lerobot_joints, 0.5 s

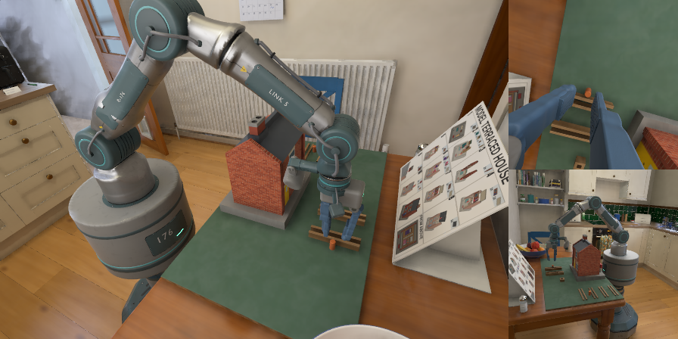R joints -15 41 87 -1 51 -84, 628 159 837, 0 -1 -100, -99 -17 0, 30. Torso joints 87. Base. Camera 774 -278 1341, -52 63 -57, 81 58 -9
{"j1.pos": -15.1, "j2.pos": 41.4, "j3.pos": 87.4, "j4.pos": -0.5, "j5.pos": 50.9, "j6.pos": -84.4, "grip.pos": 33, "t1.pos": 87.5, "forward.pos": 0.0, "left.pos": 0.0, "turn_left.pos": 0.0}

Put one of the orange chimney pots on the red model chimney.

{"j1.pos": -15.1, "j2.pos": 42.9, "j3.pos": 88.1, "j4.pos": -0.5, "j5.pos": 48.5, "j6.pos": -84.3, "grip.pos": 33, "t1.pos": 87.5, "forward.pos": 0.0, "left.pos": 0.0, "turn_left.pos": 0.0}
